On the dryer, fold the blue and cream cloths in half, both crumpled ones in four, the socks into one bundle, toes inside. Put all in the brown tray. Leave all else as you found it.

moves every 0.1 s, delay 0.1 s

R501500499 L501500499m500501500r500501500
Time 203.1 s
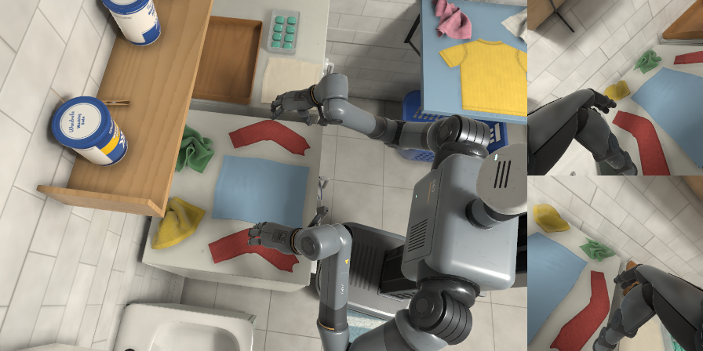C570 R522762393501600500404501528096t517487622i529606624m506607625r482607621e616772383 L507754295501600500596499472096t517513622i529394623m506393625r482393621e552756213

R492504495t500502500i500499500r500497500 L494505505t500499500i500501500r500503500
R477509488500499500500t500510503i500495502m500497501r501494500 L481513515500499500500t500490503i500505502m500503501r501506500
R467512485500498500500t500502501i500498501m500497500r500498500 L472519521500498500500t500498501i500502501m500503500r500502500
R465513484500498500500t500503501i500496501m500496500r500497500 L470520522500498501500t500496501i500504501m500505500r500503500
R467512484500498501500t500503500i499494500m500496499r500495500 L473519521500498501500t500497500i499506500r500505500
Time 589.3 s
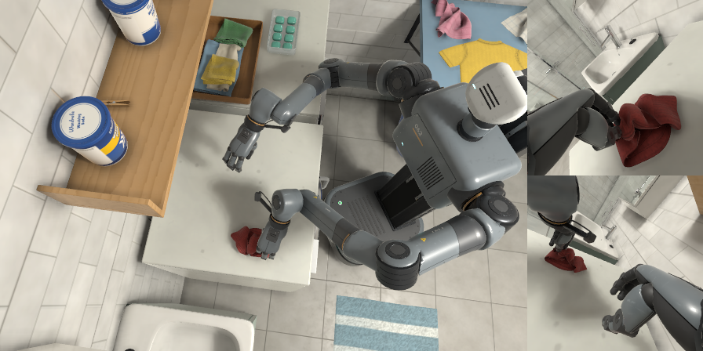C570 R483774360489598486439482423040t517519623i526575624m506575624r485575621e560769442 L501799296498600494537506592000t518457621i525442625m506442625r487448621e576711272

Lt499510502i500498499m500498499r499493500
L500501500502500499500t499516502i501491500m500492500r499491500
Lt500506501i500496501m500497501r500495500
L500500500502500499500t500508500i501493500m500493500r499492500
Lt500502500i500498500m500498500r500497500
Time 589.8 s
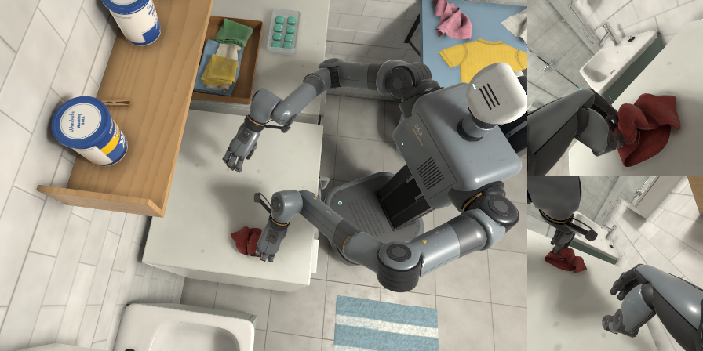C570 R483774360489598486439482423040t517519623i526575624m506575624r485575621e560769442 L501799296499600497538503593019t517471624i525436624m506436624r486437621e576711271

L500496499t500506500i501494500m500494500r499493500
L500491500t500502500i500498500m500498500r500498500
L500485500t500505500i500495500m500495500r500495500
L501482500500501500500t500502500i500498500m500498500r500498500
L501482500500506500500t500502500i500498500m500498500e506485495
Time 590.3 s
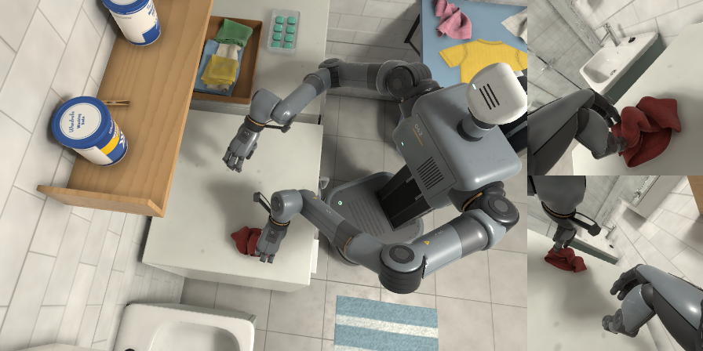C570 R483774360489598486439482423040t517519623i526575624m506575624r485575621e560769442 L501795296499600498537502593029t517476623i526431624m506431624r485430621e577709270

L500483501500511500500e508484493
L500483502500514501500e509485491
L500483502499515501500
L500484502499514500500
L499484502500514500500t500499500i500501500m500501500r500501500
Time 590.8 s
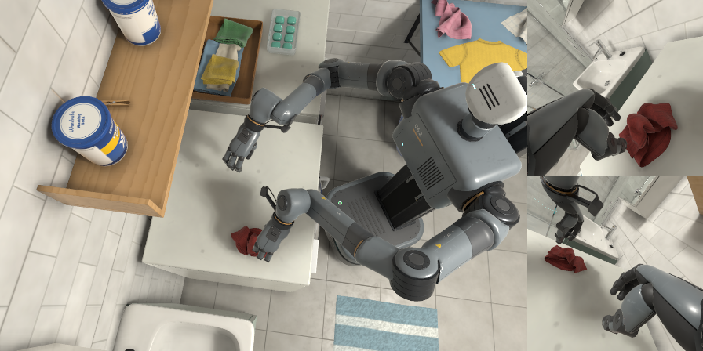C570 R483774360489598486439482423040t517519623i526575624m506575624r485575621e560769442 L501785297498600498555503584032t517478623i526429624m506429624r485428621e581701265

L499486502500514500500t501496500
L500488502500514500500t500499500
L500491502500515501500t500496500i500501500m500501500
L500495501500514501500t500501500
L500499500499508500500
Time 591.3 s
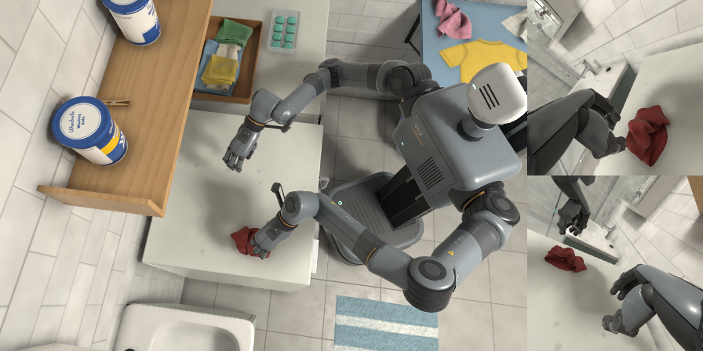C570 R483774360489598486439482423040t517519623i526575624m506575624r485575621e560769442 L501778298497600498575503566029t517475623i526430624m506430624r485429621e587697260

hold
L500501500500500500500
hold
hold
R510499514500503500500 L492501504499500500500i500499500r500501500
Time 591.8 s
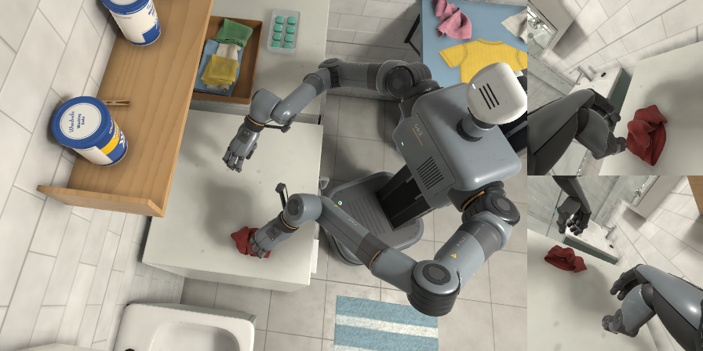C570 R483774360489598486439482423040t517519623i526575624m506575624r485575621e560769442 L500777298497600498580504560029t517476623i526430624m506430624r485429621e588697258

R518498528500506500500 L483502509497499499500e485501519
R520498533500507500500 L481503512496499498500t500496500i500501500m500501500
R519499531500508500500 L482503511496499498500t500499500
R518499526500508499500 L483505509496499499500t500496500
R516499522501507499500 L484505507496499499500t500501500r500501500
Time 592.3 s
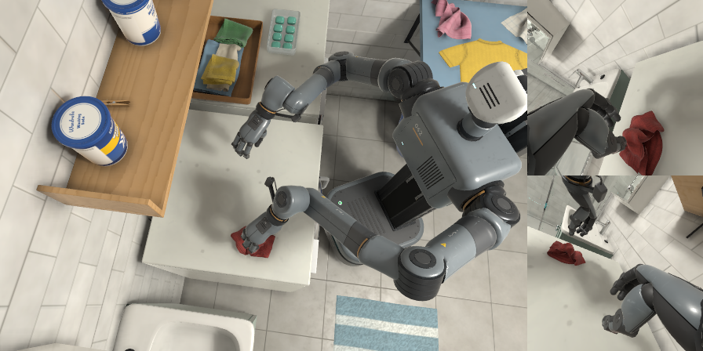C570 R491773373487598487431482430040t517519623i526575624m506575624r485575621e571770451 L493778302500600493579504561027t517474623i526431624m506431624r485430621e581699267

R513499519501507500500 L486506506496500499500
R511499518500508500500 L487507507496500499500
R509499515500508500500 L488510507496499499500
R508500511500507499500 L489514506496499498500
R505501507500507499500 L490518505496500498500
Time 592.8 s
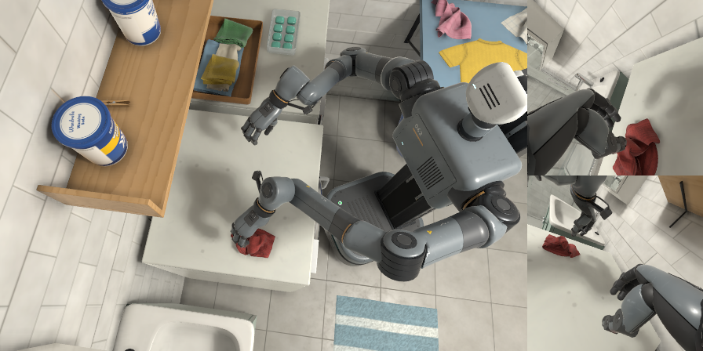C570 R498772383486598489422482440040t517519623i526575624m506575624r485575621e581772457 L486781306503599485578507562027t517475623i526431624m506431624r485431621e575704277

R503501504501507500500 L490521505497500498500
R502501501501505500500 L491522505497500498500e492516520
R501501500 L492520505496500499500
L494516504496500499500
L497512503497499499500
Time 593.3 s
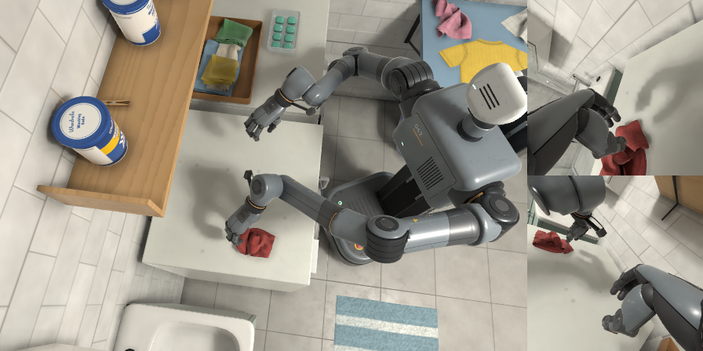C570 R499771385485598491416483448040t517519623i526575624m506575624r485575621e583772457 L481791308507597479579508561027t517475623i526431624m506431624r485431621e570713288

L499506501498500499500
hold
L500501499
hold
hold
hold
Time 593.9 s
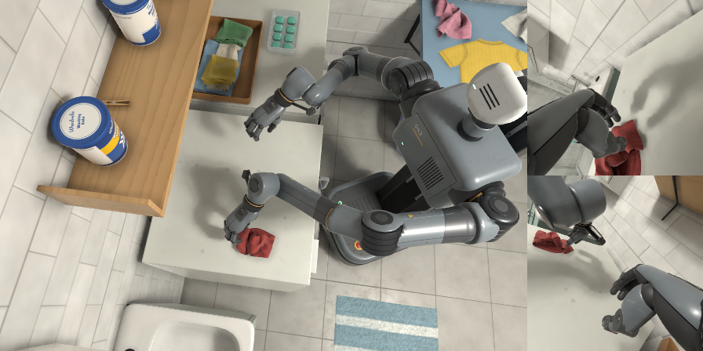C570 R499771385485599491416483448040t517519623i526575624m506575624r485575621e583772457 L480794309508597476579509561027t517475623i526431624m506431624r485431621e569717291

hold
hold
hold
R501501500
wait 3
L500507501500497501500t500498500
L499514501501494501500t500494499i500502500m500502500r500501500
L498517501501493501500t500499500i500499500m500501500
L498514501501493501500t501493498i500504499m500502499r500502500
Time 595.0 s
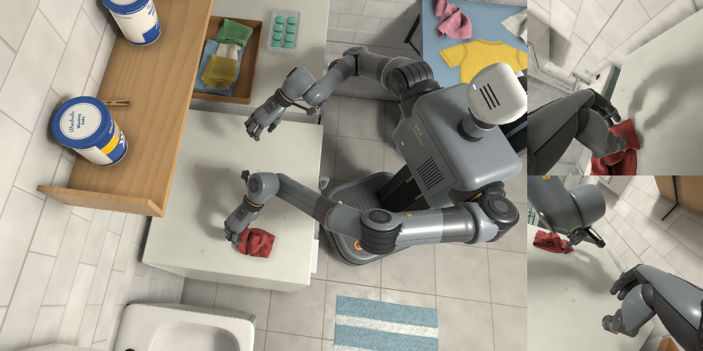C570 R499771385485598491416483448040t517519623i526575624m506575624r485575621e583772457 L480796309508597476577509564027t517474623i526431624m506431624r485431621e569719293

L500513500501493501500t500501500i500501500m500501500
L500511500501494501500t500497500r500505500
L500511500501496501500t501492498i500504499m500502499
L500510500t501485496i499508498m500504499
L500509500t501489497i500506499m500504499r500502500
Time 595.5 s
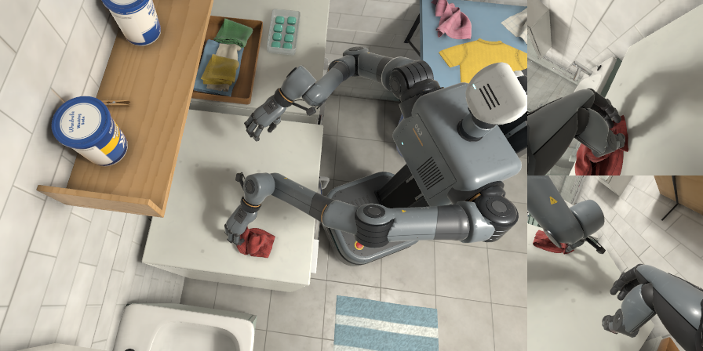C570 R499771385485598491416483448040t517519623i526575624m506575624r485575621e583772457 L479803309509597480568509573018t517468622i525434624m506434624r486436621e569726298

L500506500t500497500i500502500r500502500
L500504500t500504502i500499501m500501501r500502500
Lt499506502i500498501r500502500
Lt499506502r500502500
Li500498501r500502500
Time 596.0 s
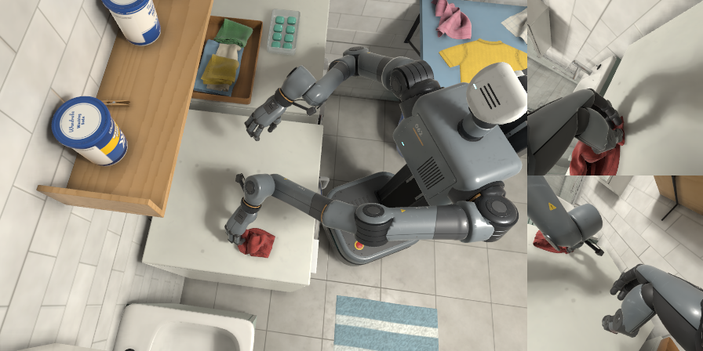C570 R500771385485598491416483448040t517519623i526575624m506575624r485575621e583772457 L479805309509597480568509573007t517462621i525439623m506438624r486440621e569728298

Lt500505502i500498501r500502500
Li500498501
hold
L501505500500500500500t500505501r500499500
L501505500499500500500r500497500
L501505501499500500500m500500501r500496500
L501505501499500500500t500503502i500501501m500501501r500499500
L501505501499500501500t500499500i500502500m500501500r500503500
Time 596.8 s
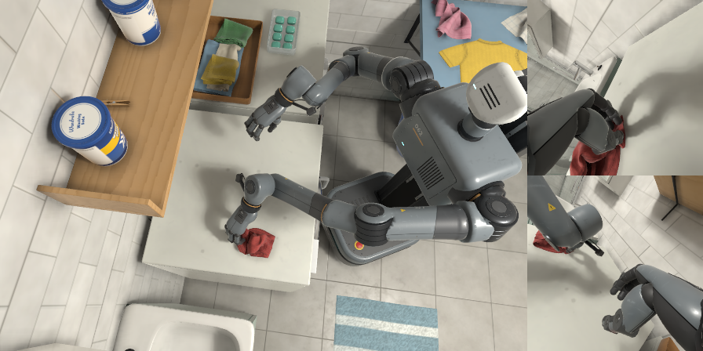C570 R500771385485598491416483448040t517519623i526575624m506575624r485575621e583772457 L479805309508597478567511573010t517464622i525438624m506438624r486439621e569728299

Lt501489497i499508498m500503499r500504500
L501506500499501502500t503478491i499514495m500508497r500505500
L501505500499501503500t504476489i499515494m500508497e500494497
L502504500500500504500
L502504500500500503500i499514495m500506498
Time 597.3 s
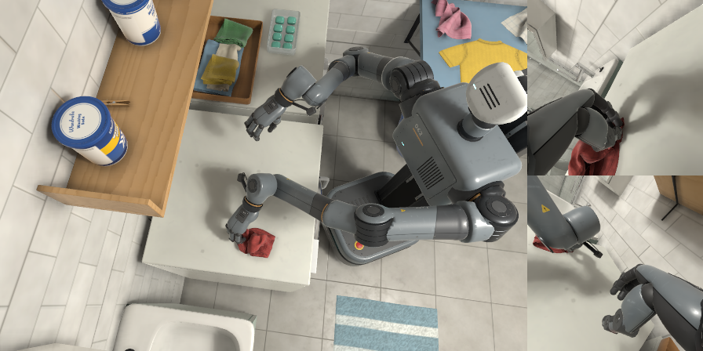C570 R500771385485598491416483448040t517519623i526575624m506575624r485575621e583772457 L479805310504597476567515572000t517456620i524442623m506442623r487444621e569727298

Lt503480491r500501500
hold
L500504500500500500500i499515494m500507498r500502500
Lt503480490i499516493m500508497
Lt503479490r500502500
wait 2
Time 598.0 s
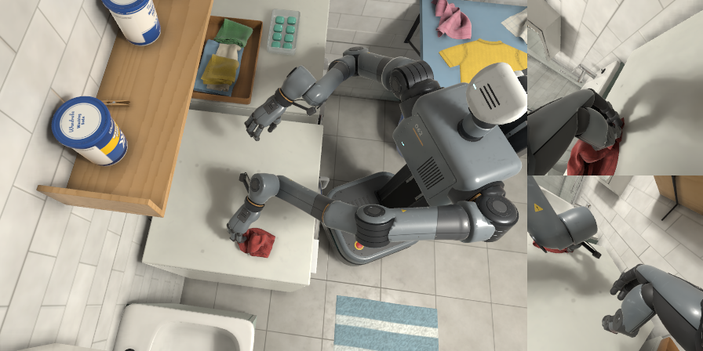C570 R500771385485598491416483448040t517519623i526575624m506575624r485575621e583772457 L479805310501597476567518572000t517455621i524443624m506443624r487446621e569726297

Li499512495m500509497r500501500
hold
hold
Lt504480490
Li499513495
hold
Li499513494r500501500
Lt504479489i499513494m500509496
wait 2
L501498500502502500500
L501492499503503500500
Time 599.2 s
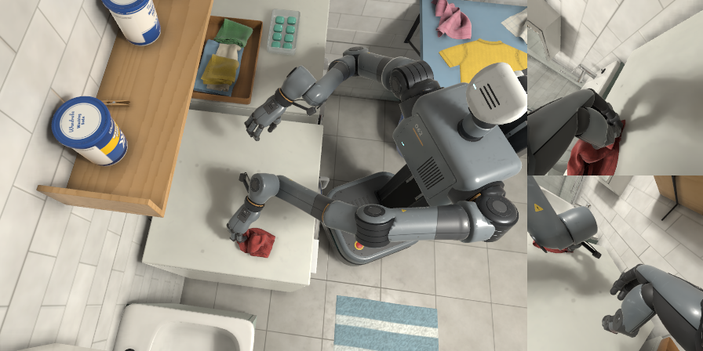C570 R500771385485598491416483448040t517519623i526575624m506575624r485575621e583772457 L479805310501597476567517572000t517454621i524446623m506442624r487448621e569726297

L500488498503504500500
L500487498503505500500
L501487499504509500500
L501488499505514500500
L503490497505516501500e509479471
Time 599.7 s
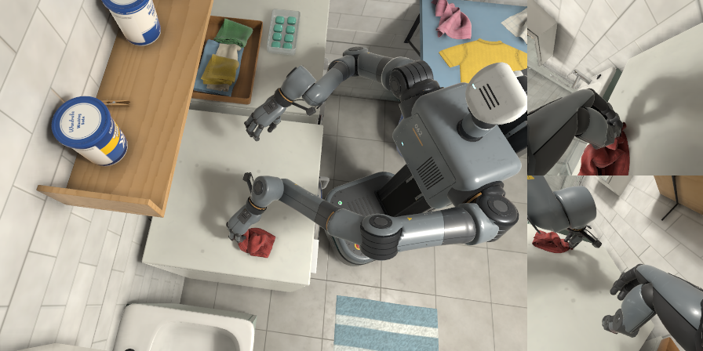C570 R499771385485598491416483448040t517519623i526575624m506575624r485575621e583772457 L479798309498598482576513564000t517454621i524446623m506442624r487448621e570718289

L503490497505516501500e510481473
L504490497505516501500e510485474
L504491498505516501500e512486475
L505492497505516501500
L505493497505515501500
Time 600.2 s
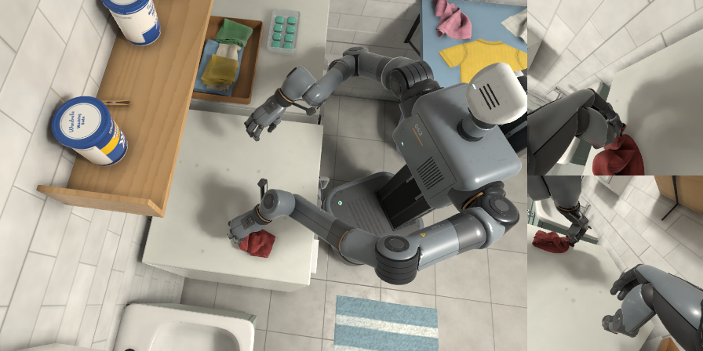C570 R499771385485599491416483448040t517519623i526575624m506575624r485575621e583772457 L481793308492599492591510540000t517454620i524446623m506442624r487448621e575709274

L504496498504509500500
hold
hold
L499501500500500500500
hold
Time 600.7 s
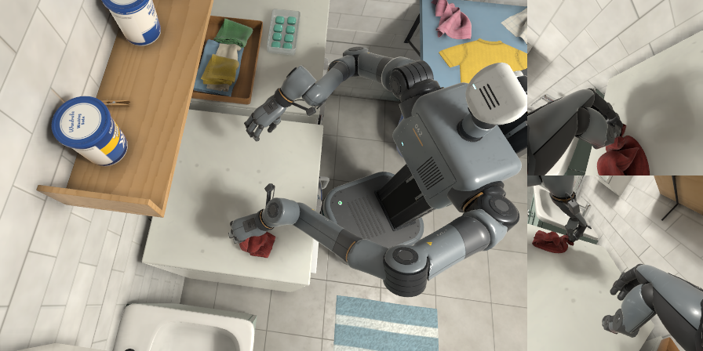C570 R499771385485599491416483448040t517519623i526575624m506575624r485575621e583772457 L482791308492600498595509530000t517454620i524446623m506442624r487448621e578707268

hold
L501497499500507500500
L501493499500514500500
L502491498500517500500
L502492497500517500500
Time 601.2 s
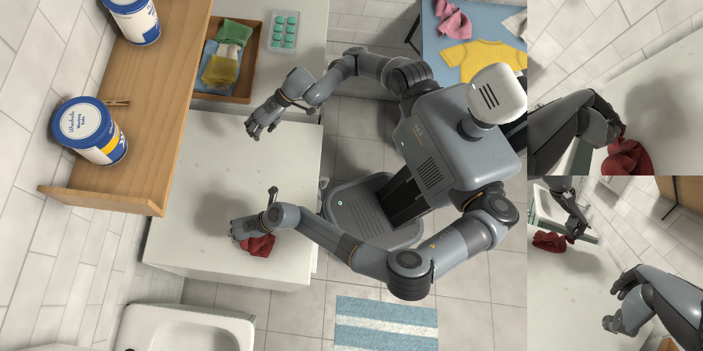C570 R499771385485598491416483448040t517519623i526575624m506575624r485575621e583772457 L482789307492600499598508516000t517454620i524446623m506442624r487448621e580706266

L503493497500517500500
L503493497500518499500e507488495
L503494497500517499500e505486499
L503495497500517500500
L504497497500517500500
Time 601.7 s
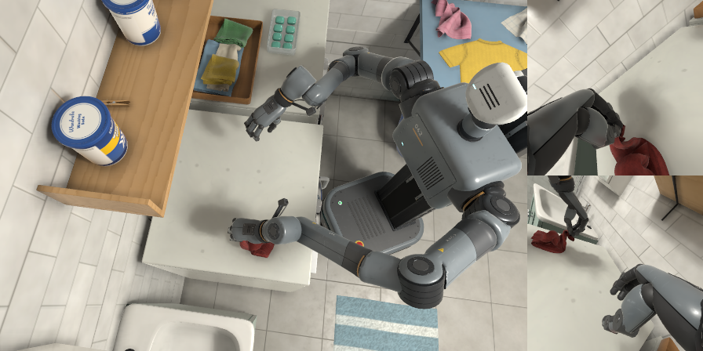C570 R499771385485599491416483448040t517519623i526575624m506575624r485575621e583772457 L484785306493600501598507484000t517454620i524446623m506442624r487448621e583701262

L504499496500517500500
L503499496499517500500
L504500495499517500500
L506501496499518500500
L508503493499519500500
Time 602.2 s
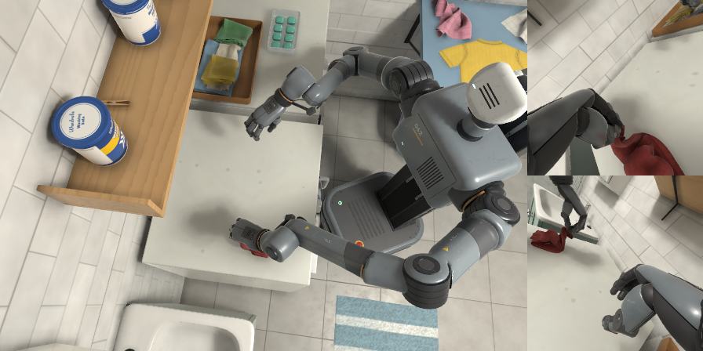C570 R499771386485598491416483448040t517519623i526575624m506575624r485575621e583772457 L486784304494600503588507453000t517454620i524446623m506442624r487448621e585698262

L508502493499519500500
L508501493499518500500
L508501495499519500500
L508502495500518500500
L509504495500516500500
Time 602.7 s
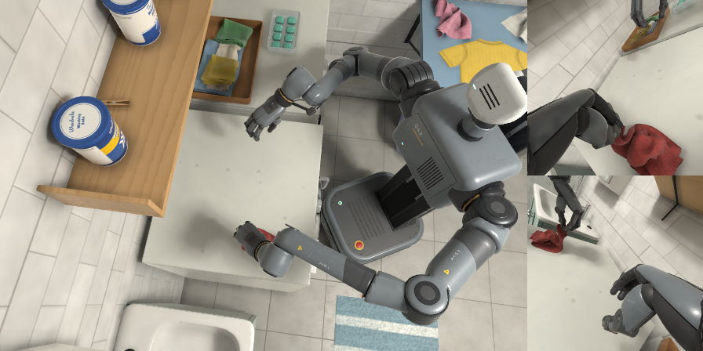C570 R499771385485598491416483448040t517519623i526575624m506575624r485575621e583772457 L490784302495600505567507426000t517454620i524446623m506442624r487448621e588713252

L509506495500514500500
L510508495499513500500e500508499
L510511496499513500500e499509500
L509512496500513500500e497511501
L509512496500513499500
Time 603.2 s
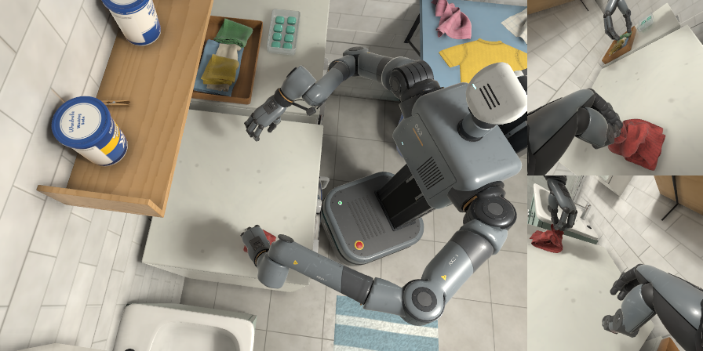C570 R499771385485598491416483448040t517519623i526575624m506575624r485575621e583772457 L495787299496600506545507411000t516454620i524446623m506442624r487448621e589720251

L506509496499512499500
L504507498500512500500
L502504500500507500500
L501502500
hold
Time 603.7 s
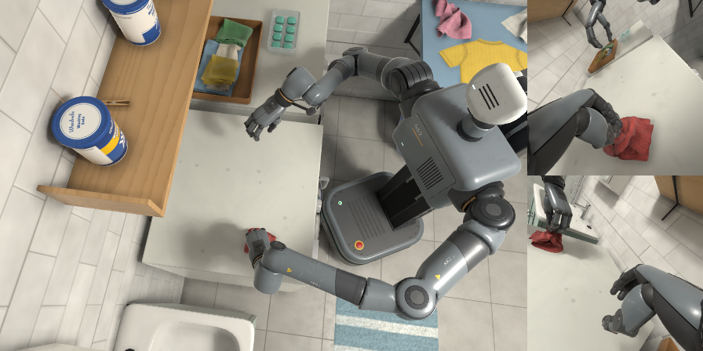C570 R499771385485599491416483448040t517519623i526575624m506575624r485575621e583773457 L498790298498600507528507404000t516453620i524447623m506442624r487448621e587725253

hold
L503503499500505500500
L506506498500510500500
L506507498500512500500
L506506498500512500500
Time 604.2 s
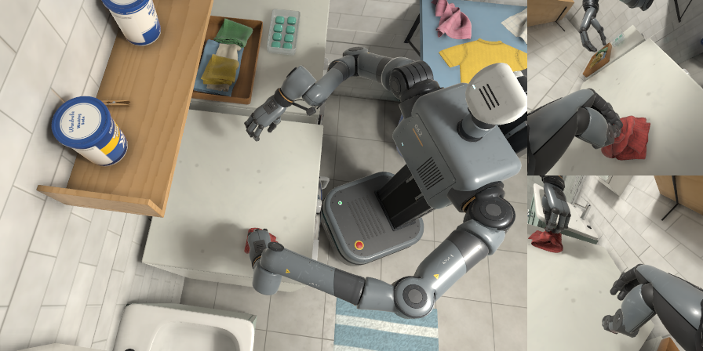C570 R499771385485599491416483448040t517519623i526575624m506575624r485575621e583773457 L499792297499600507519507402000t516453620i524447623m506442624r487448621e586726254

L505506498500511500500
L505506498499511499500
L504505499499512499500
L502504500500511500500t504480490
L501503500499506500500t503487494i499509496m500507497r500498500e495498507
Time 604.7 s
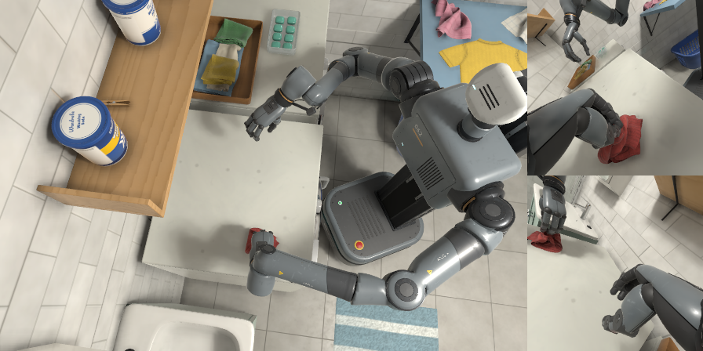C570 R499771385485599491416483448040t517519623i526575624m506575624r485575621e583773457 L502794297500600507497507400000t516453620i524447623m506442624r487448621e583730258

L501503500498502500500t501501500i500501499m500502499r500495500
L501502500497500500500t501515503i501491501m500495500r499490500
L501503501497500500500t500513503i500495501m500498500r499494500
L500502501t500518503i501491501m500492501r499491500
L501503501498500500500t500506501i500497501m500497501r500497500
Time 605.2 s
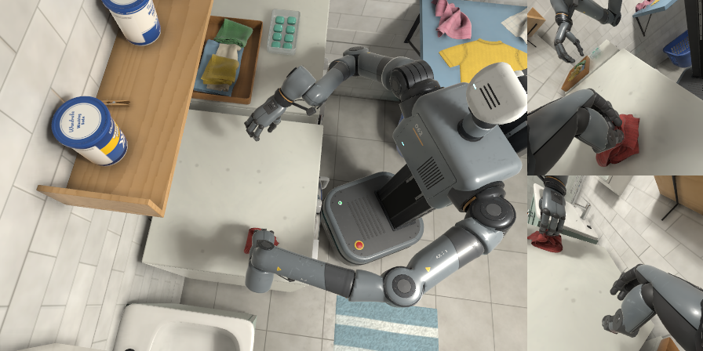C570 R499771385485599491416483448040t517519623i526575624m506575624r485575621e583772457 L502795297500600503493503400009t517465623i525440624m506440624r486440621e582729260

L501502500497500500500t500508500i501492500m500493500r499493500
L501501500t500508500i501491500m500491500r499491500
Lm500492500
hold
hold
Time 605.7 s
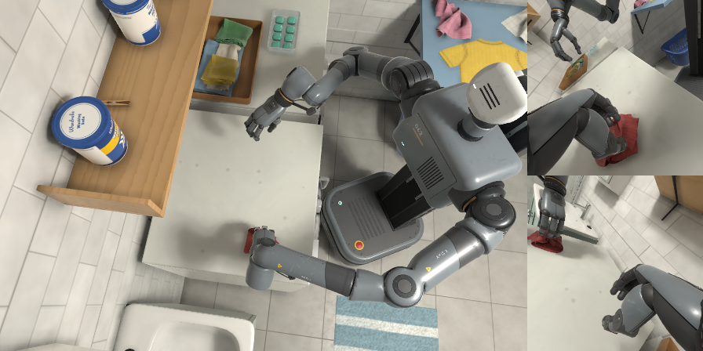C570 R499771385485598491416483448040t517519623i526575624m506575624r485575621e583772457 L502795297500600500493500400032t517478624i526429625m506429625r485428621e582728260

hold
L500501500
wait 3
L500497500
L501493500
L502488499
L502484499
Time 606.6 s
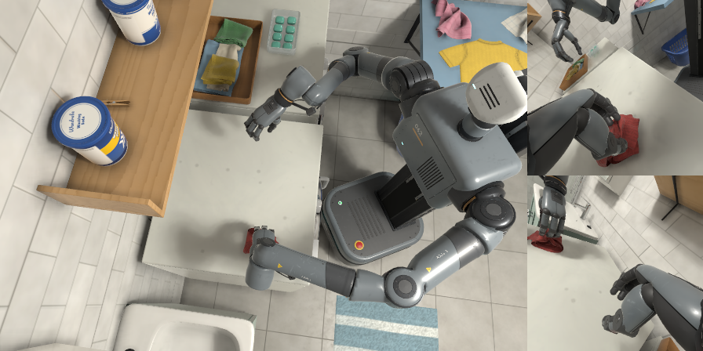C570 R499771385485599491416483448040t517519623i526575624m506575624r485575621e583772457 L502794297500600500493500400034t517479624i526428625m506428625r485428621e582728259

L502483499
L503484499500499500500
L504487498501495501500e509488488
L506488496502489501500
L508488493502487501500
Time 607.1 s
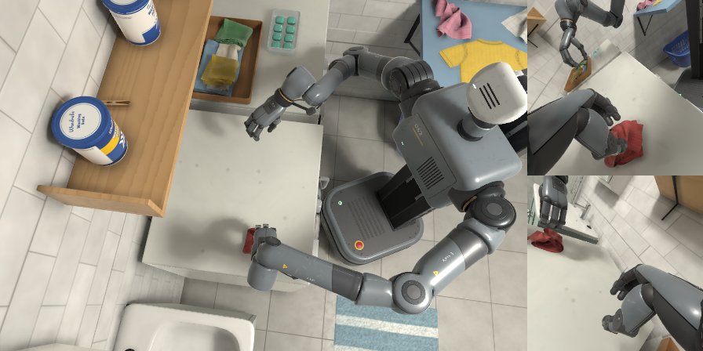C570 R499771385485599491416483448040t517519623i526575624m506575624r485575621e583772457 L504785296500600501496501400034t517479624i526428625m506428625r485428621e585723255

L511489492502487501500
L512489490503487501500
L514490489503487501500
L515490488503487500500
L516490487503487500500e529488483
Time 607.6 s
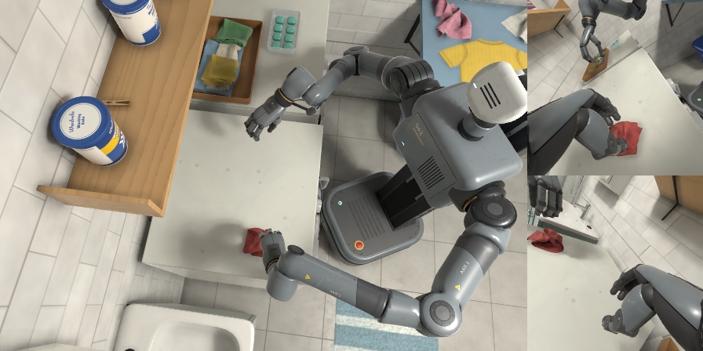C570 R499771385485599491416483448040t517519623i526575624m506575624r485575621e583772457 L509779292497600504521505402034t517479624i526428625m506428625r485428621e597718243

L516491487503487501500e528487485
R500500500 L515491487502487501500e528487487
L514491488502487501500
L513493489503487501500
L512495490503487500500
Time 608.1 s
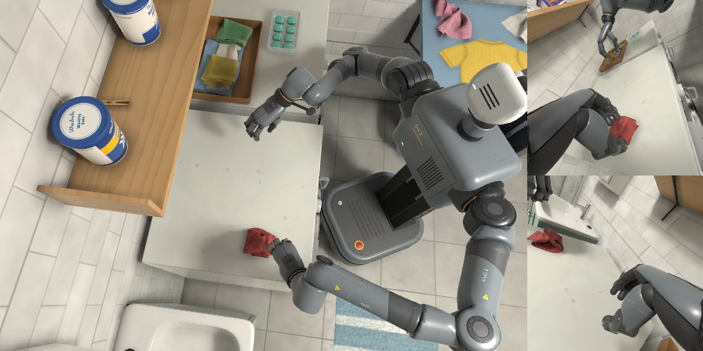C570 R499771385485599491416483448040t517519623i526575624m506575624r485575621e583772457 L518773285494600507545509411034t517479624i526428625m506428625r485428621e613711235

L510496491502487500500
L507497494502487501500
L504499497503488501500
L502499499502493501500
hold
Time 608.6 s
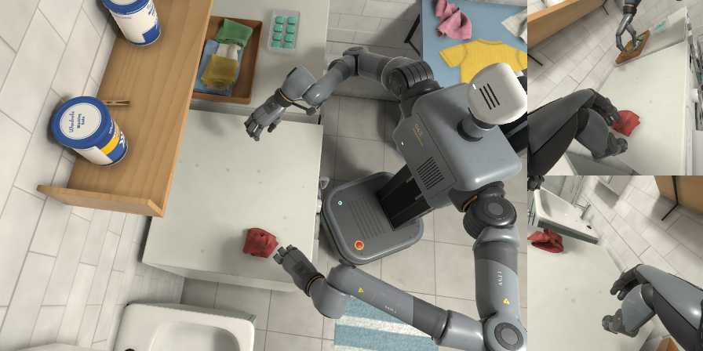C570 R499771385485599491416483448040t517519623i526575624m506575624r485575621e583772457 L522771281491599510565514425034t517479624i526428625m506428625r485428621e624708232

hold
hold
hold
R502501490499502501500t500499500i500501500m500501500r500501500 L503495480500494500500t500502500i500498500m500498500r500498500
R504502479499504502500t500498500i500502500m500502500r500502500 L506489460500489500500
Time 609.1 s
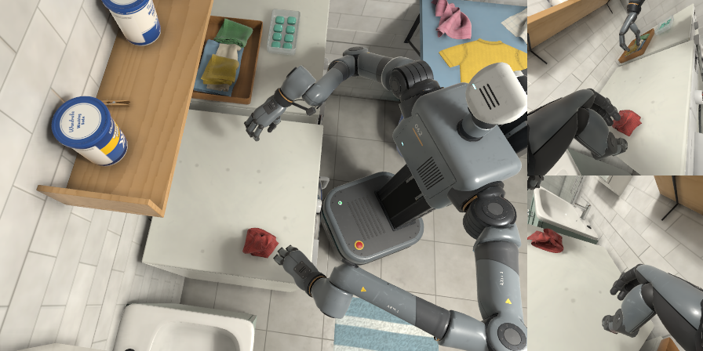C570 R499771385485599491416483448040t517519623i526575624m506575624r485575621e583772457 L522771281490599511566514426034t517479624i526428625m506428625r485428621e624707232

R505502474499505502500 L508486453500487500500t500503500i500497500m500497500r500497500e526491498
R505503474499506502500t500497500i500502500m500502500r500502500 L508487455500487501500m500499500r500499500e522490500
R504503475499506502500 L506488460500487501500t500503500i500497500m500497500r500497500
R503504475499505502500t500497500i500502500m500502500r500502500 L505489464500487500500m500498500r500498500
R503504474499505502500 L505489467500487500500t500503500i500497500m500497500r500497500
